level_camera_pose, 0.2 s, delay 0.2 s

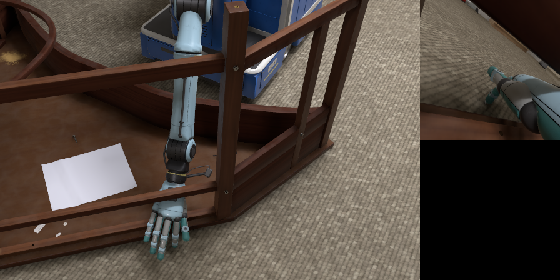R -83 1280 829, -6 99 -15, -17 -16 -97, 2, tips 66 124 88, 31 106 147, 5 183 121, -21 172 116, -47 147 101. Camera 1287, 2 72 69, 100 -2 0
R479820457494599485483484403002t500500500i500500500m500500500r500500500l500500500

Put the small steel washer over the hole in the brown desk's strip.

R479820457494599485483484403000i489494503
